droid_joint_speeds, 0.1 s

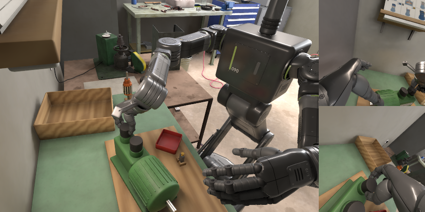R joints 91 -2 -90 44 59 -111 121, 602 -87 183, 0 0 -100, 15 -99 0, 37, tips 15 21 124, 24 73 125, 6 73 125, -10 40 65, -21 39 59. L joints 47 29 8 96 65 -84 33, 566 268 349, 20 -79 -58, -97 -11 -20, 96, tips 15 12 123, 21 -106 124, 4 -106 125, -13 -107 122, -28 -104 102. Torso joints 319. Base. Camera 831 371 670, -51 -62 -60, -80 60 6

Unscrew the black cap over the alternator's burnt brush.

[0.03, 0.72, -0.04, 1.34, -0.25, 0.70, -1.01, 0.80, 0.013, 0.071, -0.042, -0.002, -0.039, -0.015, 0.000, -0.035, -0.016, 0.000, 0.000, 0.000, 0.000, 0.000, 0.000, 0.00, 0.00, 0.00, 0.00, 0.00, 0.00, 0.00, 0.00, 0.000, 0.000, 0.000, 0.000, 0.000, 0.000, 0.000, 0.000, 0.000, 0.000, 0.000, 0.000, 0.000, 0.000, 0.000, 0.000, 0.000, 0.000, 0.00]
